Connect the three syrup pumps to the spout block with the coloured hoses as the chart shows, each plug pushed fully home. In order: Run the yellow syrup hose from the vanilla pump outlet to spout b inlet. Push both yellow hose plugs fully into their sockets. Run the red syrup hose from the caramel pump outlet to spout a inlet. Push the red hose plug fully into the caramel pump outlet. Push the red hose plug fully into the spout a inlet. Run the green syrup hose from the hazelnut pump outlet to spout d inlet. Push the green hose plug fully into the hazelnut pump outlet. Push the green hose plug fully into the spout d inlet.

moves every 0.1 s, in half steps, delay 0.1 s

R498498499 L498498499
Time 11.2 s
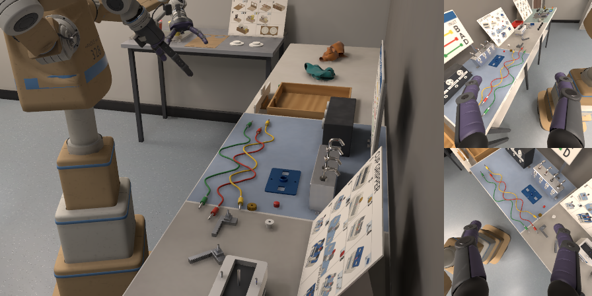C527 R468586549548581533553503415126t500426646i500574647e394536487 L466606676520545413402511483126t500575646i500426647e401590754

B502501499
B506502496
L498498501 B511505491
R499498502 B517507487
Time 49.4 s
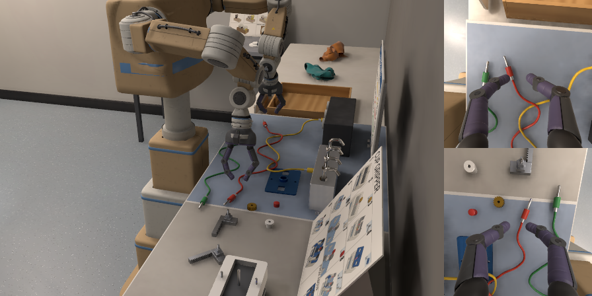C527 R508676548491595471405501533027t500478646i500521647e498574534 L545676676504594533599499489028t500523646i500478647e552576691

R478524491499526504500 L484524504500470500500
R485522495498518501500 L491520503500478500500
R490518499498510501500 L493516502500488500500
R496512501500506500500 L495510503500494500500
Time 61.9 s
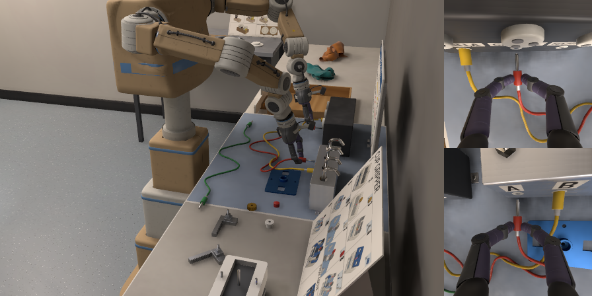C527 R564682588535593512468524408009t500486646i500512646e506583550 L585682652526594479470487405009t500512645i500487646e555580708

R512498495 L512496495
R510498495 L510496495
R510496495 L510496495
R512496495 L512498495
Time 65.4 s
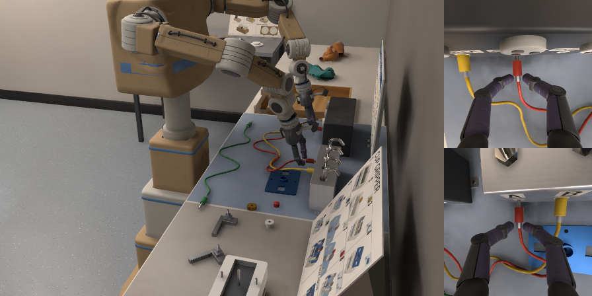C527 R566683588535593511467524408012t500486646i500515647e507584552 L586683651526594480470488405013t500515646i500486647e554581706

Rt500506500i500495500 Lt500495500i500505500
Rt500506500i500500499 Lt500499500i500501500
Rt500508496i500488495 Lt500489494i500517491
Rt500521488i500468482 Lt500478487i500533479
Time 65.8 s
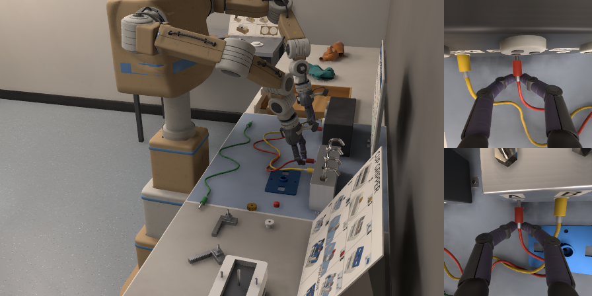C527 R566683588536593511468524408006t500491647i500514647e507584552 L586683651526594480470488405007t500512646i500488647e554581706

Rt500533477i500453466 Lt500469480i500543467
R501496498t500535475i500451461 L501496498t500474485i500537475
R507496496 L507496496t500481490i500529483
R514494494 L514494496t500484492i500526486
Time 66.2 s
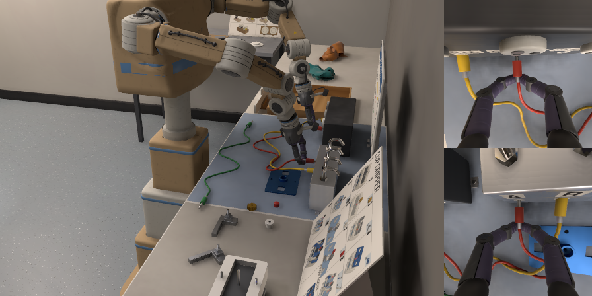C527 R566683588535593511468524408001t500493645i500511646e507584552 L586683651526595480470488405002t500509644i500490645e554581706

R519494491 L521494494t500480490i500531482
R526494489i500452462 L528494492t500476487i500535477
R531494487 L531494489t500473484i500539473
R534494485 L535494490t500470481i500543468
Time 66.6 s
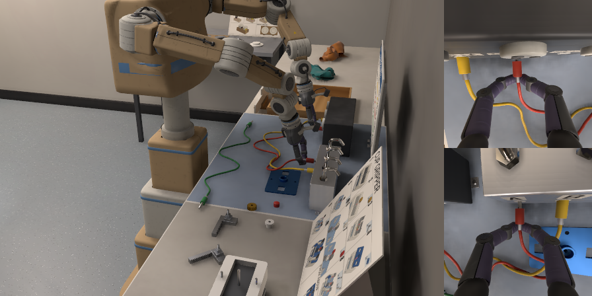C527 R567683589534593512468523408000t500495644i500511646e507586555 L588683651525595480470488405002t500509645i500490645e554582703

R534486479t500528479i500456463 L528494492t500468478i500546463
R533478475t500526481i500457463 L523492493
hold
R529480475i500456462 L519492493
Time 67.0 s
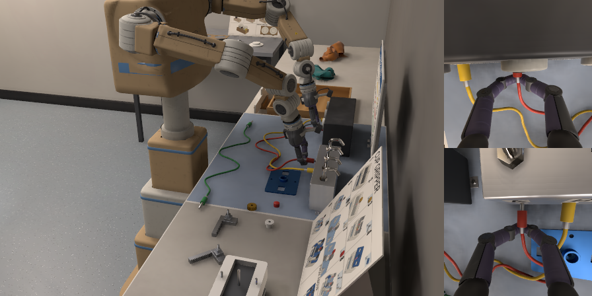C527 R568685589533594513468524408000t500500642i500506646e508587556 L589684650524595480469488406002t500509644i500491645e554582702

R519480479 L509492497
R512482481 L502492499
R507482483i500455460 L496494501
R503482484 L493492502
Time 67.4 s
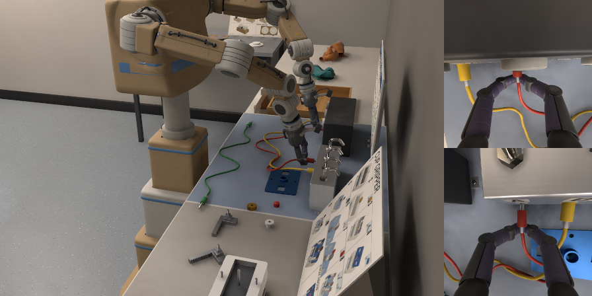C527 R568685589534593513468524408000t500500642i500507647e507586555 L589684650525595480470488405001t500509644i500491645e554582704

Rt500527480
R505482485
hold
hold
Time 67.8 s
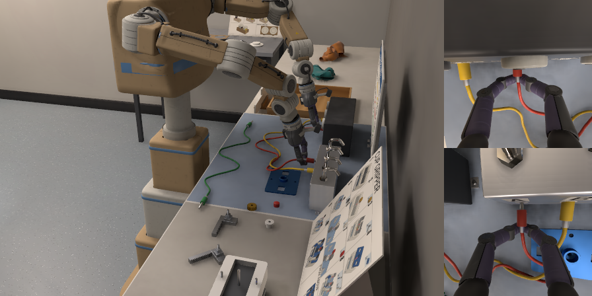C527 R568684589534593512468524408000t500499642i500508647e507585554 L589683651526594480470488405001t500509644i500491645e554581705

R500490492t500525483i500457465
R496496499t500511493i500473482
R496496501t500488502i500501497
Rt500480504i500512500
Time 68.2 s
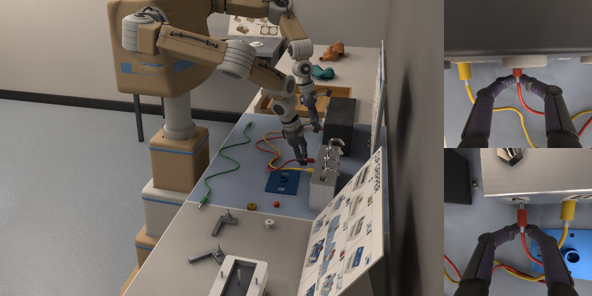C527 R567685590535593511467524408000t500498642i500507646e507586554 L589683650526594480470488405001t500509644i500491645e554581705

R496494499
Ri500513501
hold
Ri500502500
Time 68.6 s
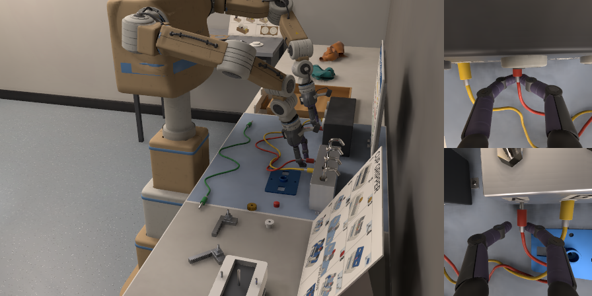C527 R567685589536593511467524408023t500480646i500520646e507586554 L589683650526594480470488405001t500509644i500491645e554581705

R492492498
R491488495i500499500
R489486495i500499500
R489486495
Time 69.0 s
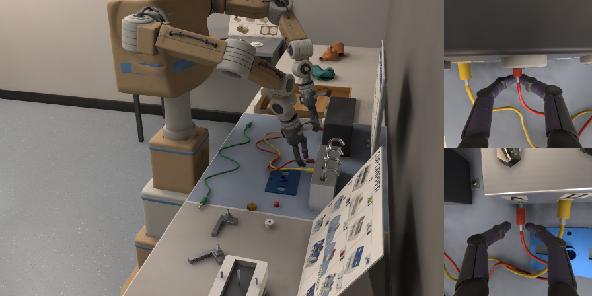C527 R566683589536593511468524408024t500480646i500520646e507584552 L589683650526594480470488405001t500509644i500491645e554581705

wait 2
R496496501
hold
Rt500506500i500495500
hold
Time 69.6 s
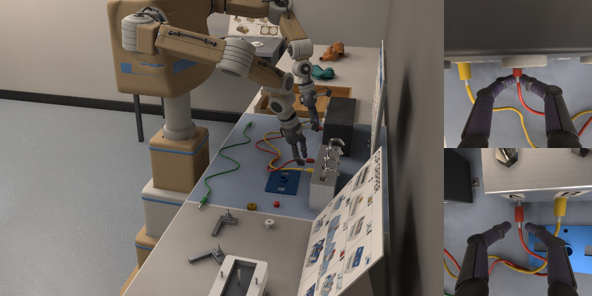C527 R566682588536593511467524408023t500480646i500520646e507583551 L589683650526594480470488405001t500509644i500491645e554581705

R498496499
Rt500506500i500495500
Rt500505500i500495500
Rt500505500i500495500
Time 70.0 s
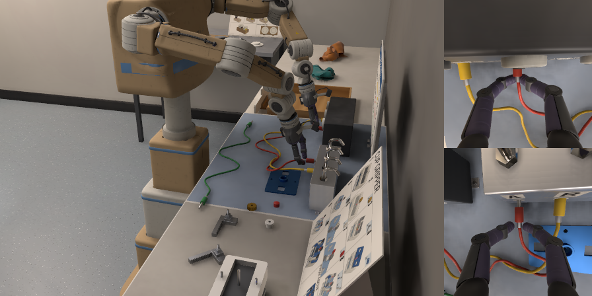C527 R566682588535593511467524408010t500487646i500515647e507583551 L589683650526594480470488405001t500509644i500491645e554581705

Rt500506500i500500499
Rt500506497i500490496
Rt500519489i500470484
Rt500531479i500455468
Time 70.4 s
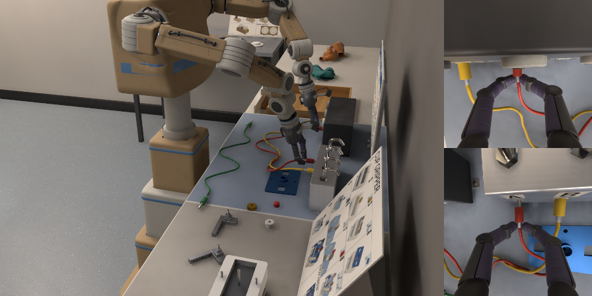C527 R566682588535593511467524408005t500491646i500513646e507583551 L589683650526594480470488405001t500509644i500491645e554581705

Rt500534475i500452461
Ri500453462
Ri500453463
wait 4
R496494501
hold
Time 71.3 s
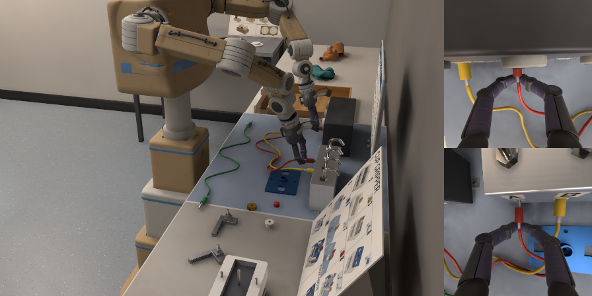C527 R566682588535593511468524408003t500492645i500511646e507583551 L589683650526594480470488405001t500509644i500491645e554581705

hold
R501496498
R505494497
R512494495
R517494493
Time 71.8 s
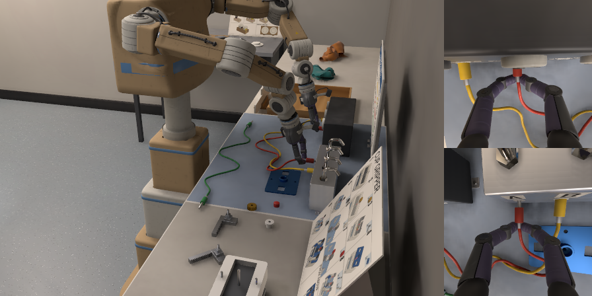C527 R566682588535593512468524408003t500492645i500512646e507584552 L589683651526594480470488405001t500509644i500491645e554581705

R522494490
R524492489
R525492487
R522494490
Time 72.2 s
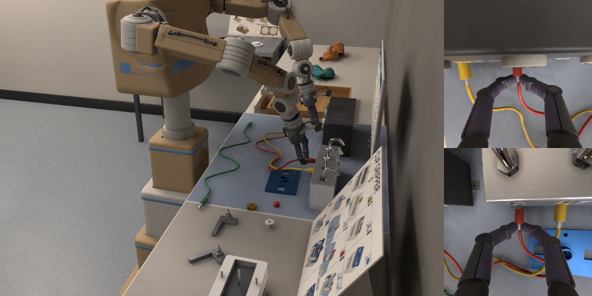C527 R569682588534593512468523408003t500492645i500512646e507584554 L589683651526594480470488405001t500509644i500491645e554582705

R517492491
R515492492
R508492494
R499492498
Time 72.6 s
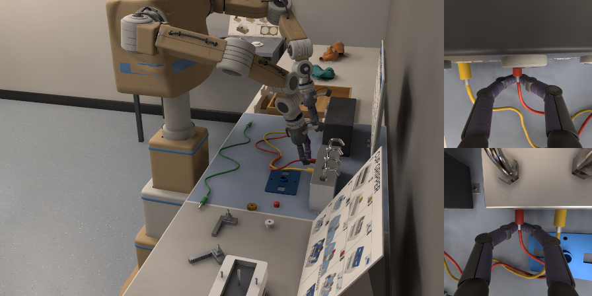C527 R570682587534593512468523408003t500492645i500512646e508584554 L589683651526594480470488405001t500509644i500491645e554582704

R492494500
R489494501
R489494501 Lt500470481i500543467
Lt500475485i500537475
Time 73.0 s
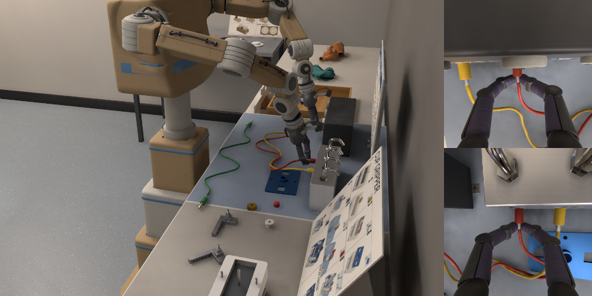C527 R569682587536593511467524408003t500492645i500511646e507584553 L589683650526594480470488405001t500509644i500491645e554581705

Lt500480490i500530482
Lt500485493i500523488
Rt500533477i500453464 Lt500485493
R494496500t500525484i500462475 L496496501t500489495i500517492
R496496499t500506496i500485493 L496496499t500500499i500503498
Rt500492500i500503500 Lt500507501i500493501
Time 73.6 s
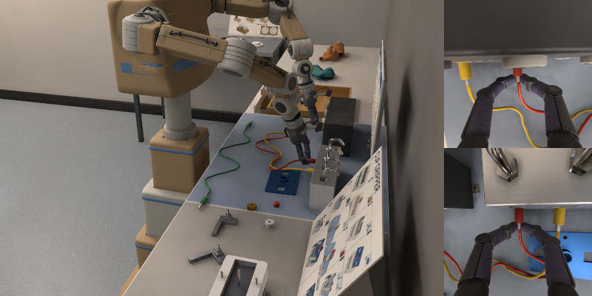C527 R569682587536593511467524408003t500492645i500511646e507584553 L589683651526594480470488405003t500510645i500490646e554581705

Rt500490501i500506501 Lt500508501i500492501
R498496501t500490501i500507501 Lt500508501i500492501
Rt500495501i500506501 Lt500503500i500496500
Rt500499500i500502500 Li500499500
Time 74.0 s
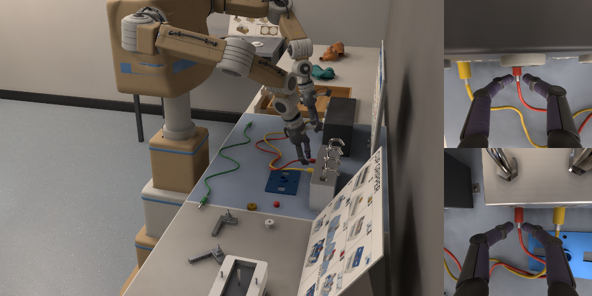C527 R569682587536593511468524408018t500481646i500516646e507584553 L589683650526594480470488405020t500518646i500483647e554581705

R494496500t500497500i500505500 L498496501t500504500i500496500
R479486502 L486488504t500504500
R460476500500502500500 L474480509500498500500
R440468492499514502500 L460472515502486501500
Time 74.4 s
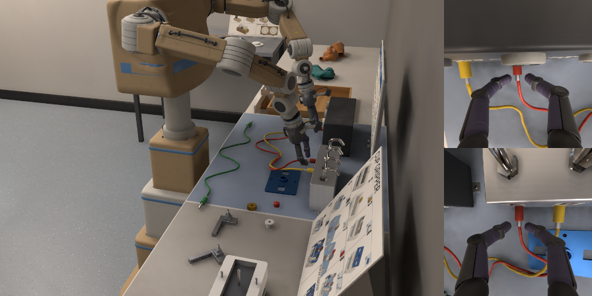C527 R566680588536593511467524408026t500479646i500521647e506582550 L587682651526594480470488405026t500522646i500479647e555580707

R428464484497526503500 L449468518502474501500
R426468475494532505500 L447466517502468501500
R428472469496536507500 L448470520504466501500
R429476466496538507500 L448474520506464502500
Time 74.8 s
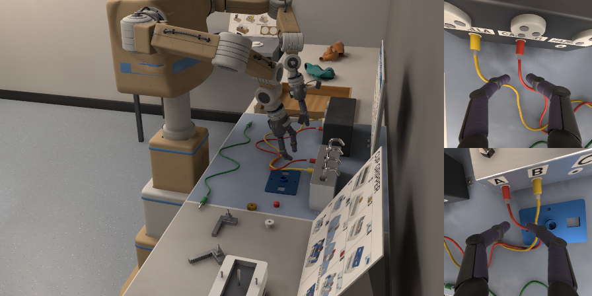C527 R551674583535594502450521416028t500478646i500522647e503576542 L577675655529595486489489401028t500522646i500478647e555576709

R430480464494538506500 L446476519506464502500
R430484462493536508500 L445480521506464502500
R428486461493538508500 L443482522504462501500e498488466
R428490461494538506500 L441486522504462501500e499486462
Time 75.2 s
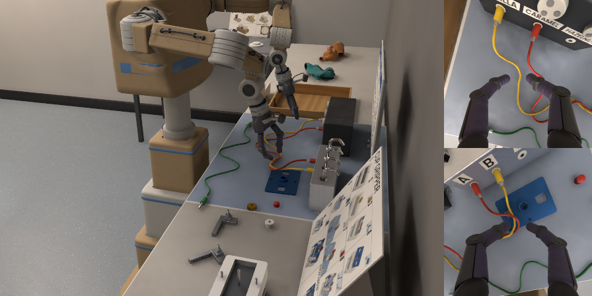C527 R536670575530595490428516433028t500478646i500522647e502574539 L566671660531595496516491402028t500522646i500478647e555574704

R429492459494538506500e499490498 L442488524506464502500e495482456
R429496459494538506500e503478505 L442492524506464502500e494484452
R427498459494538506500e503482503 L442496524506462502500e489478446
R430498462494538506500e500488500 L442498524505464504500e485478445
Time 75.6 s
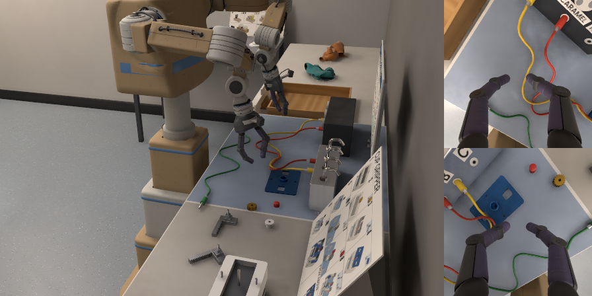C527 R521669566523595480412512455028t500478646i500522647e501571538 L553669665530595507542494410028t500522646i500478647e553570694

R428502461493538508500e503496503 L440502524505464504500e488488452
R430506462494538506500e499494502 L442506524504464501500e488500459
R430510462494538506500e500498500 L444510525504464501500e486500458
R432512462496536507500e490512484 L447514523504464501500e488508463
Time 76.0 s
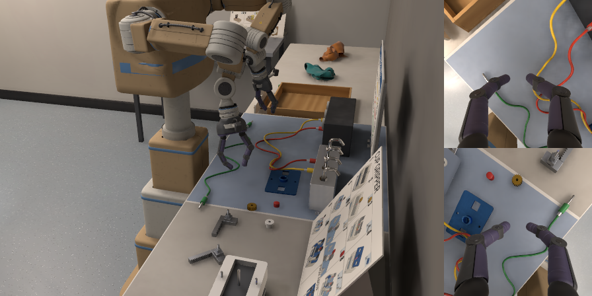C527 R506670557512595472402507481028t500478646i500522647e501569538 L541670670525595517565496424028t500522646i500478647e550568684

R430516462496536507500 L447518523506462502500
R433520465494536506500 L450520520503464503500
R435526467494536506500 L452528521504464501500
R445528475494532505500 L461532517504468501500
